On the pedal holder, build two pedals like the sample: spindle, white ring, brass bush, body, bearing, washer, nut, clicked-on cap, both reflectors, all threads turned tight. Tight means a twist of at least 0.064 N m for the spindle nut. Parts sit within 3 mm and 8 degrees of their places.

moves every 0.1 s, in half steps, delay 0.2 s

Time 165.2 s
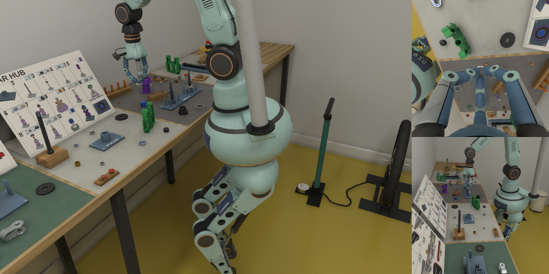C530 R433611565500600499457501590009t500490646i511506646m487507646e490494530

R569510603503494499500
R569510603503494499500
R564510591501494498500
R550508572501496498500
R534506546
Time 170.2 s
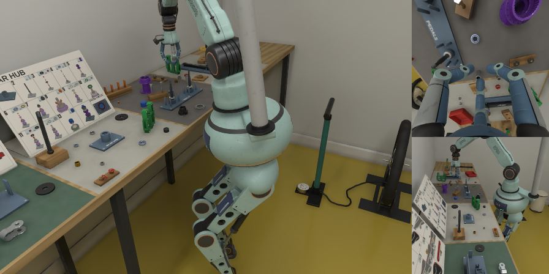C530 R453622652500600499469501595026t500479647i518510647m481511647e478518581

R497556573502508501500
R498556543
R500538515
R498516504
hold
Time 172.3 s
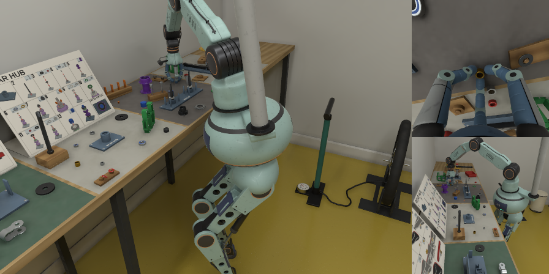C530 R453652668500600500474500597016t500485647i514508647m485508647e475542599

Rt500503498i496497497m505497497
Rt500506496i491494494m509494494
Rt500510495i488493493m512493493
Rt500509495i489494494m511494494
hold
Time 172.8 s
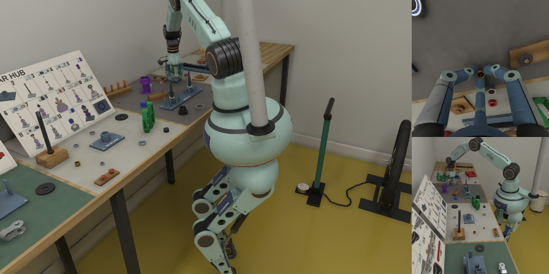C530 R453652668500600500474500597012t500487647i513507646m488507646e475542599

hold
R500476500t500508496
R500450500
R500426500
R501408498
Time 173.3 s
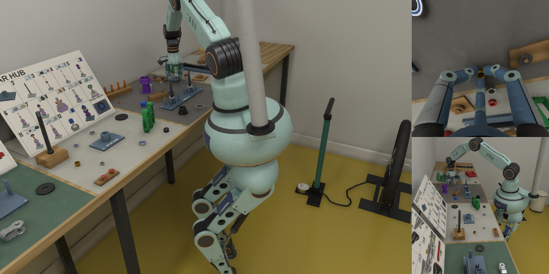C530 R453649668500600500474500597012t500487646i512507646m488507646e476539598

R507398485501498498500
R517404468501494498500
R531424442500490500500
R543444421500486500500
R551462409498482499500
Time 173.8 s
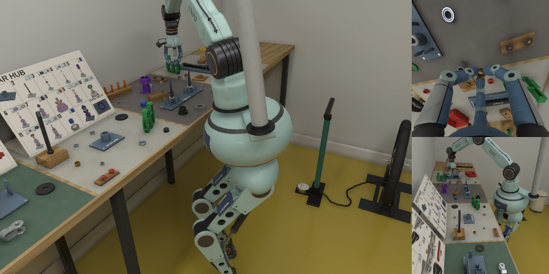C530 R455624663500600501472499596011t500487646i512507646m488507646e480521586

R554474404498480499500
R553482405498482499500
R548484410498482499500
R537488429498486499500
R528492449498490499500
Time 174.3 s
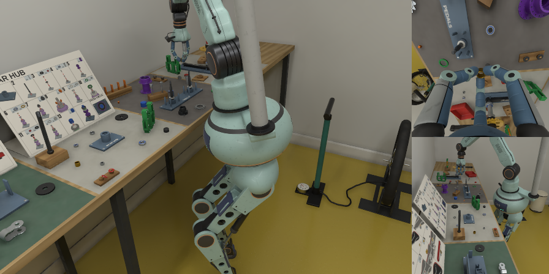C530 R469616638500600501456499590011t500487646i512507646m488507646e487504566

R517496473
hold
hold
hold
R498516499m510493494
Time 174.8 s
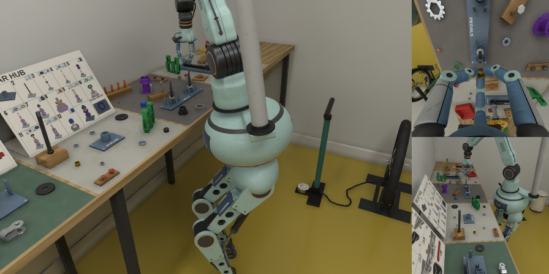C530 R474614629500600501451499587011t500487646i512507646m488507646e489501560

R499534497
R501540498498500499500
R500538500
R500530500
R501526498
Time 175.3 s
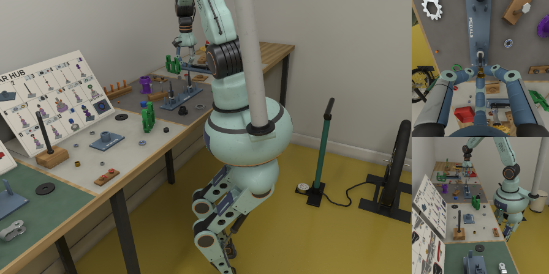C530 R474621628500600500451500587011t500487646i512507646m488507646e487503564

R500526500
R500530500
R500534500
R500538500
R502546501
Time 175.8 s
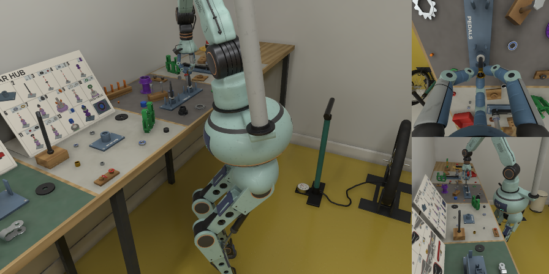C530 R474629628500600500451500587011t500487646i512507646m488507646e486506569

R502550501
R500546500
R500534500
R501520498
hold
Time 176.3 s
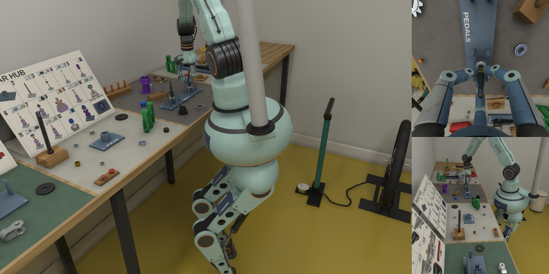C530 R474641628500600500451500587011t500487646i512507646m488507646e483511576

hold
hold
Rt500504498i495497497m506497497
Rt500501500i499500500m501500500
Rt500498500i502501500m498501500
Rt500496500i504502500m496502500
